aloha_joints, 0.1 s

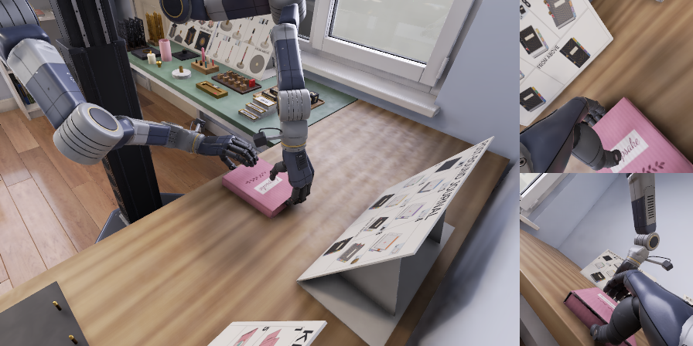R joints -8 57 -127 85 -33 -84 124, 408 161 792, 64 37 -68, 60 32 74, 61, tips 16 7 124, 21 83 125, 4 83 125, -12 83 121, -28 85 109. L joints 24 93 -124 67 101 -52 37, 549 162 793, -45 4 -89, -89 7 45, 62, tips 15 -10 124, 21 -87 126, 4 -87 126, -12 -84 122, -27 -86 109. Torso joints 536. Base. Camera 899 -299 1324, -52 56 -64, 70 71 5
[0.421, 1.630, -2.171, 1.177, 1.758, -0.902, 0.646, 0.64, 0.015, -0.010, 0.124, 0.021, -0.087, 0.126, 0.004, -0.087, 0.126, -0.012, -0.084, 0.122, -0.027, -0.086, 0.109, -0.146, 1.003, -2.217, 1.481, -0.581, -1.469, 2.169, 0.63, 0.016, 0.007, 0.124, 0.021, 0.083, 0.125, 0.004, 0.083, 0.125, -0.012, 0.083, 0.121, -0.028, 0.085, 0.109, 0.536, 0.000, 0.000, 0.000]

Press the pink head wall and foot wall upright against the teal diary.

[0.414, 1.615, -2.167, 1.162, 1.774, -0.925, 0.626, 0.47, 0.015, -0.010, 0.124, 0.021, -0.068, 0.125, 0.004, -0.073, 0.124, -0.012, -0.083, 0.122, -0.028, -0.086, 0.109, -0.147, 1.006, -2.213, 1.464, -0.577, -1.460, 2.164, 0.47, 0.010, 0.019, 0.124, 0.021, 0.083, 0.125, 0.004, 0.083, 0.126, -0.012, 0.084, 0.121, -0.027, 0.085, 0.109, 0.536, 0.000, 0.000, 0.000]
